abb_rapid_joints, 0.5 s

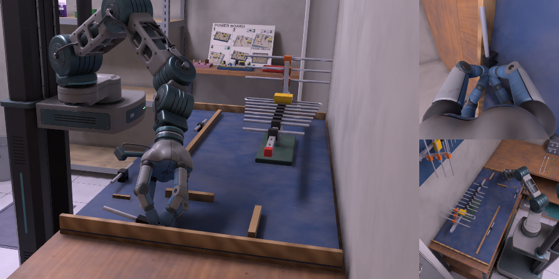R joints 87 -56 54 85 34 6 -100, 455 -614 37, 11 -71 -69, 62 60 -51, 7, tips 0 -15 156, 12 0 155, 0 12 156, -12 0 155. Torso joints 583. Base. Camera 696 -1388 445, -18 94 -29, 98 20 3
MoveAbsJ [86.8,-55.8,53.9,84.7,33.7,6.4,-99.7], vmax, fine, tool0;
g_MoveTo 7.3;
Set_thumb [0.0,-14.5,156.0];
Set_index [12.4,0.0,155.4];
Set_middle [0.0,11.8,155.6];
Set_ring [-11.9,0.0,155.5];
Set_torso [583.4];
Set_base [0.0,0.0,0.0];

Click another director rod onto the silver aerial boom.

MoveAbsJ [89.2,-60.4,53.2,86.0,34.9,6.9,-97.9], vmax, fine, tool0;
g_MoveTo 4.7;
Set_thumb [0.0,-13.8,155.5];
Set_index [10.1,0.0,154.5];
Set_middle [0.0,10.0,154.3];
Set_ring [-10.7,0.0,154.7];
Set_torso [584.9];
